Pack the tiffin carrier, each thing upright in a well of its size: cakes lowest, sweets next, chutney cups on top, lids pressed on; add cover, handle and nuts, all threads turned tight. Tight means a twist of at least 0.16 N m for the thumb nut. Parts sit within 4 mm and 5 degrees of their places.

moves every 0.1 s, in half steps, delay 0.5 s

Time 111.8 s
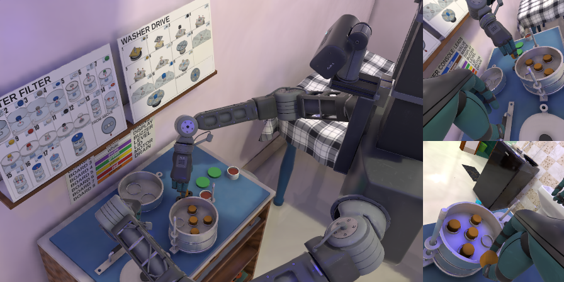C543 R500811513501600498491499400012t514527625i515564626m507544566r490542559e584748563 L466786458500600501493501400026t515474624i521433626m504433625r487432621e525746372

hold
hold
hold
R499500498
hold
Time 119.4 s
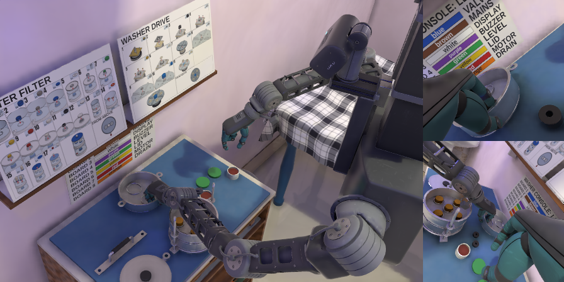C543 R540788548500600500404500472017t515524625i515570626m506543574r490540566e644726594 L477837527483597519566526430002t515463625i521446627m504446626r487443621e545771426

L500428500i498526487
L505404496m500507496r502507497
L521404482500502500500e484504444
L545418463500504500500e493514427
L565438448498504501500e506522417
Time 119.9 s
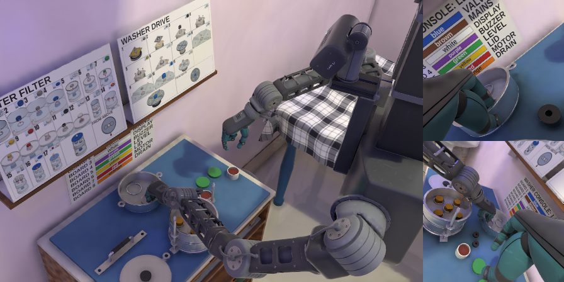C543 R540788548500600500404500472017t515524625i515570626m506543574r490540566e644726594 L477837527483597519566525430000t516459624i520447626m505449624r486449623e545771425

L577450441498504501500e516526415
L579454440499504503500t503463479i497524487m500505497e519522418
L578456438500506500500e520516420
L579456436500506500500e520510424
L579456436498504501500e519506427
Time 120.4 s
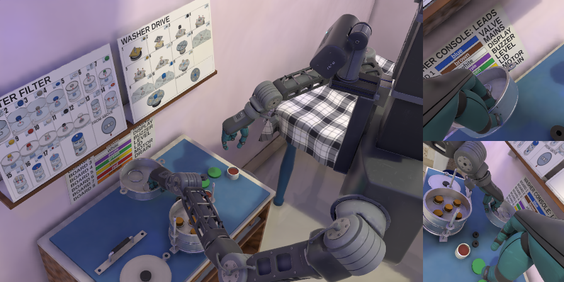C543 R540788548500600500404500472017t515524625i515570626m506543574r490540566e644726594 L481816523483597519566525429000t517460624i522448626m504451624r487451622e542772413

L580454437498504501500
R500500500 L578454438498506501500
L576460439
L574470440498504501500t502464479i497525487r501507496
L560492452500504500500
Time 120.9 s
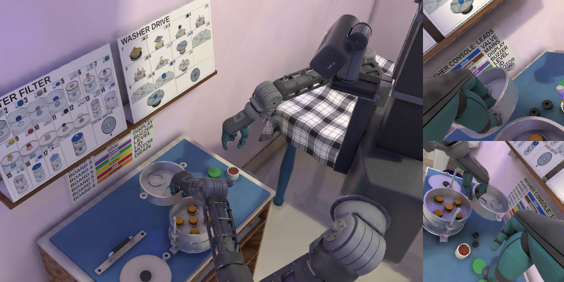C543 R540788548500600500404500472017t515524625i515570626m506543574r490540566e644726594 L501803507483597519562525426000t517460624i521447626m504450624r487451622e546777392

L538522471
L514534487
Lt502464480m501504498
hold
hold
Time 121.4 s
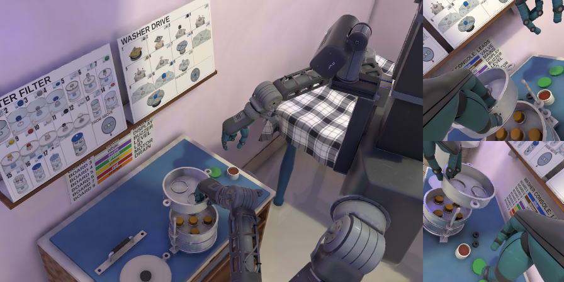C543 R540788548500600500404500472017t515524625i515570626m506543574r490540566e644726594 L521793491483597518559525423000t517460624i521447626m504450624r487451622e552777376

L500500500
hold
hold
L500500500t501464479r502508496
hold
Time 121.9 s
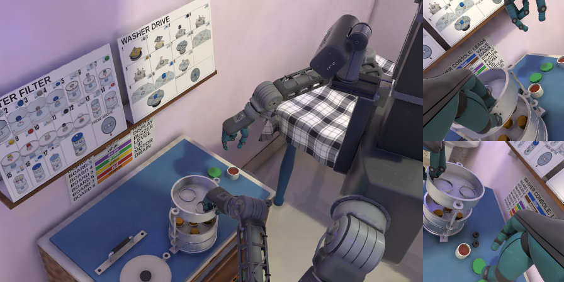C543 R540788548500600500404500472017t515524625i515570626m506543574r490540566e644726594 L526797487483597519558525423000t516460624i522447626m505450624r487451622e556778370

hold
L498508501498494501500
L496514502497490499500
L499518503497492499500
L501516502497498503500t501464480m500503499r503509495
L500512500
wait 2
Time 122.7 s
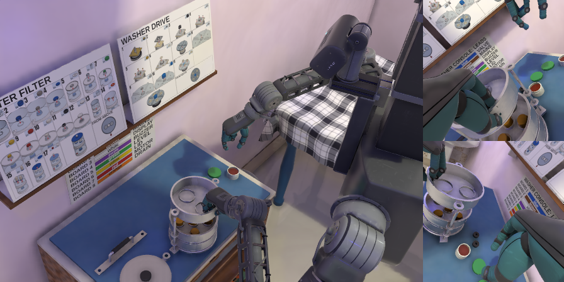C543 R540788548500600500404500472017t515524625i515570626m506543574r490540566e644726594 L526798487483597517560524424000t516460624i522447626m505450624r486452622e556778370

hold
hold
L500498500500498500500
L500500500502496499500
L502508499504496498500
L502514499506498498500
